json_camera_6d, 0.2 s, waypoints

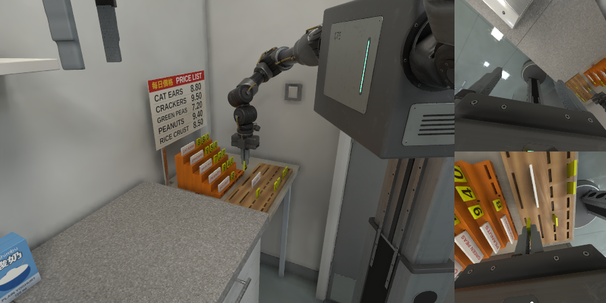R 78 45 1151, 2 92 38, 89 15 -43, 5. L -168 -123 339, 2 92 38, -3 -38 92, 110. Base. Camera 1435, -2 -92 -38
{"right": {"position": [0.078, 0.045, 1.151], "rotation": [0.452, -0.349, 0.821, 0.892, 0.153, -0.425], "gripper": 0.005}, "left": {"position": [-0.168, -0.123, 0.339], "rotation": [-0.999, 0.033, -0.020, -0.031, -0.382, 0.924], "gripper": 0.110}, "base": [0.000, 0.000, 0.000]}

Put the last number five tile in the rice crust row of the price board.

{"right": {"position": [0.063, 0.028, 1.201], "rotation": [0.452, -0.348, 0.821, 0.892, 0.157, -0.424], "gripper": 0.000}, "left": {"position": [-0.169, -0.122, 0.338], "rotation": [-0.999, 0.033, -0.021, -0.032, -0.382, 0.924], "gripper": 0.110}, "base": [0.000, 0.000, 0.000]}
